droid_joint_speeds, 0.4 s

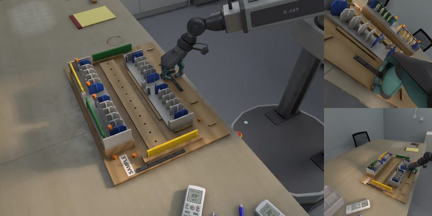R joints 33 72 40 28 -44 -48, 574 -250 9, -1 0 -100, 100 0 -1, 4, tips 17 31 104, 18 64 105, 6 36 87, -9 31 78, -18 32 70. Torso joints 621. Base. Camera 1009 524 774, -31 -62 -73, -89 46 -1

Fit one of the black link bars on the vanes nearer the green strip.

[0.00, 0.00, 0.000, 0.00, 0.00, 0.00, 1.00, 0.000, 0.013, 0.000, 0.004, -0.016, -0.003, 0.000, 0.000, 0.000, 0.000, 0.000, 0.000, 0.000, 0.000, 0.000, 0.000, 0.000, 0.000, 0.000]
